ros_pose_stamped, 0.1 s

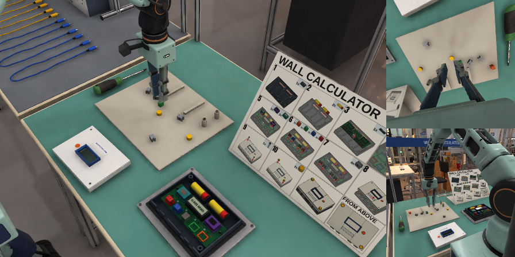R 581 85 97, -1 0 -100, 4 100 0, 23. Base. Camera 140 -582 790, 44 52 -73, 76 -65 0
pose: {position: {x: 0.5810, y: 0.0851, z: 0.0972}, orientation: {x: -0.022, y: -1.000, z: 0.000, w: 0.005}}
gripper: {position: 0.0229}
base: {forward: 0.0000, left: 0.0000, turn_left: 0.000}

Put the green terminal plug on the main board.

pose: {position: {x: 0.5966, y: 0.1126, z: 0.0902}, orientation: {x: 0.047, y: -0.999, z: -0.003, w: 0.002}}
base: {forward: 0.0002, left: -0.0001, turn_left: 0.000}
